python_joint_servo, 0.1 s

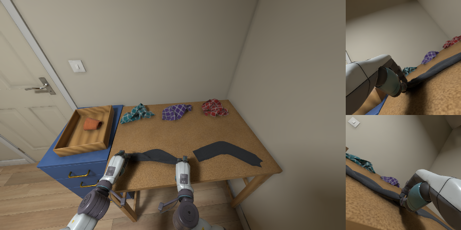R joints 1 21 -37 122 -70 -55 76, 511 -92 839, 71 -15 -69, 68 -12 72, 0, tips 21 53 151, 29 69 154, 6 66 152. L joints -3 30 -12 120 -31 -16 54, 573 211 840, 71 -13 -70, -68 15 -72, 0, tips 21 -53 151, 29 -69 154, 6 -65 153. Torso joints 523. Base. Head -6 41. Camera 166 -8 1506, 75 -8 -66, -10 -99 0
right.servo_j([0.013, 0.364, -0.653, 2.138, -1.226, -0.966, 1.318])
right.gripper.move(0.000)
right.move_thumb(0.021, 0.053, 0.151)
right.move_index(0.029, 0.069, 0.154)
right.move_middle(0.006, 0.066, 0.152)
left.servo_j([-0.054, 0.523, -0.210, 2.090, -0.537, -0.271, 0.938])
left.gripper.move(0.000)
left.move_thumb(0.021, -0.053, 0.151)
left.move_index(0.029, -0.069, 0.154)
left.move_middle(0.006, -0.065, 0.153)
torso.move(0.523)
base.move(0.000, 0.000, 0.000)
head.move(-0.101, 0.720)

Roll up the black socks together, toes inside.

right.servo_j([0.009, 0.364, -0.654, 2.141, -1.229, -0.967, 1.318])
right.move_thumb(0.024, 0.071, 0.143)
right.move_index(0.029, 0.054, 0.148)
right.move_middle(0.006, 0.062, 0.150)
left.servo_j([-0.062, 0.522, -0.206, 2.094, -0.539, -0.269, 0.937])
left.move_thumb(0.024, -0.071, 0.143)
left.move_index(0.029, -0.054, 0.148)
left.move_middle(0.006, -0.063, 0.151)
